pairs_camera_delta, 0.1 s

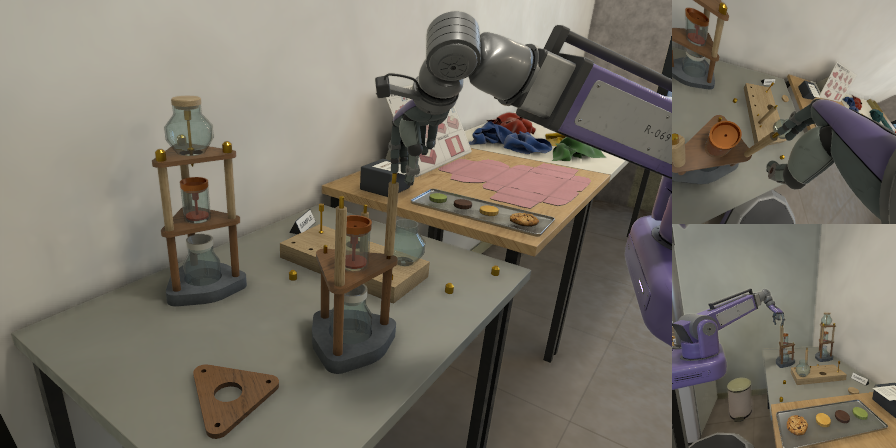R 112 -87 833, -3 92 40, -16 -40 90, 43, tips 15 19 122, 24 77 123, 6 77 123, -9 31 78, -18 33 70. Base. Camera 587, 2 -92 -40

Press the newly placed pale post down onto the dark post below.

position x=+0 y=+14 z=+4 rotation rx=-0.3 ry=+0.0 rz=-0.2 grip=+1 thumb thumb_x=+0 thumb_y=+0 thumb_z=+0 index index_x=+0 index_y=+0 index_z=+0 middle middle_x=+0 middle_y=+0 middle_z=+0 ring ring_x=+0 ring_y=+0 ring_z=+0 little little_x=+0 little_y=+0 little_z=+1 | base forward=+0 left=+0 turn_left=+0.0
